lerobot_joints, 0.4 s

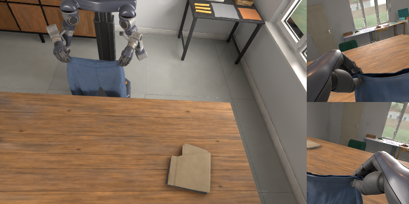R joints 58 26 -35 135 54 -85 21, 431 -173 1045, 36 53 -77, 91 0 43, 0, tips 17 39 125, 21 53 126, 4 48 125, -12 47 122, -28 49 109. L joints 62 29 -43 136 51 -83 24, 432 169 1044, 38 -49 -79, -90 0 -43, 0, tips 14 -41 125, 22 -53 126, 2 -48 126, -13 -47 122, -28 -49 110. Torso joints 531. Base. Camera 1475 270 2044, -58 11 -81, 3 99 12
{"right_j1.pos": 58.2, "right_j2.pos": 26.2, "right_j3.pos": -35.5, "right_j4.pos": 134.7, "right_j5.pos": 54.2, "right_j6.pos": -85.1, "right_j7.pos": 20.8, "right_grip.pos": 0, "right_thumb_x.pos": 17.2, "right_thumb_y.pos": 39.0, "right_thumb_z.pos": 125.3, "right_index_x.pos": 21.3, "right_index_y.pos": 52.6, "right_index_z.pos": 126.3, "right_middle_x.pos": 3.8, "right_middle_y.pos": 47.9, "right_middle_z.pos": 125.5, "right_ring_x.pos": -12.4, "right_ring_y.pos": 47.4, "right_ring_z.pos": 122.0, "right_little_x.pos": -27.8, "right_little_y.pos": 49.0, "right_little_z.pos": 109.5, "left_j1.pos": 62.5, "left_j2.pos": 29.2, "left_j3.pos": -43.3, "left_j4.pos": 135.9, "left_j5.pos": 51.2, "left_j6.pos": -82.8, "left_j7.pos": 24.2, "left_grip.pos": 0, "left_thumb_x.pos": 14.4, "left_thumb_y.pos": -40.8, "left_thumb_z.pos": 124.8, "left_index_x.pos": 21.7, "left_index_y.pos": -53.1, "left_index_z.pos": 126.4, "left_middle_x.pos": 2.4, "left_middle_y.pos": -48.0, "left_middle_z.pos": 126.1, "left_ring_x.pos": -12.7, "left_ring_y.pos": -47.0, "left_ring_z.pos": 121.8, "left_little_x.pos": -28.0, "left_little_y.pos": -48.6, "left_little_z.pos": 109.7, "t1.pos": 531.1, "forward.pos": 0.0, "left.pos": 0.0, "turn_left.pos": 0.0}

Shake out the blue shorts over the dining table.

{"right_j1.pos": 60.4, "right_j2.pos": 10.2, "right_j3.pos": -38.8, "right_j4.pos": 130.6, "right_j5.pos": 47.9, "right_j6.pos": -80.6, "right_j7.pos": 5.2, "right_grip.pos": 0, "right_thumb_x.pos": 21.5, "right_thumb_y.pos": 85.1, "right_thumb_z.pos": 97.1, "right_index_x.pos": 18.1, "right_index_y.pos": 23.8, "right_index_z.pos": 111.1, "right_middle_x.pos": 5.2, "right_middle_y.pos": 34.7, "right_middle_z.pos": 117.2, "right_ring_x.pos": -12.4, "right_ring_y.pos": 47.4, "right_ring_z.pos": 122.0, "right_little_x.pos": -27.7, "right_little_y.pos": 48.9, "right_little_z.pos": 109.5, "left_j1.pos": 66.8, "left_j2.pos": 11.9, "left_j3.pos": -48.5, "left_j4.pos": 131.6, "left_j5.pos": 45.0, "left_j6.pos": -79.0, "left_j7.pos": 7.4, "left_grip.pos": 0, "left_thumb_x.pos": 21.6, "left_thumb_y.pos": -84.6, "left_thumb_z.pos": 97.6, "left_index_x.pos": 18.4, "left_index_y.pos": -26.3, "left_index_z.pos": 112.8, "left_middle_x.pos": 5.9, "left_middle_y.pos": -34.3, "left_middle_z.pos": 118.0, "left_ring_x.pos": -12.7, "left_ring_y.pos": -47.3, "left_ring_z.pos": 121.8, "left_little_x.pos": -27.9, "left_little_y.pos": -48.6, "left_little_z.pos": 109.7, "t1.pos": 531.2, "forward.pos": 0.0, "left.pos": 0.0, "turn_left.pos": 0.0}
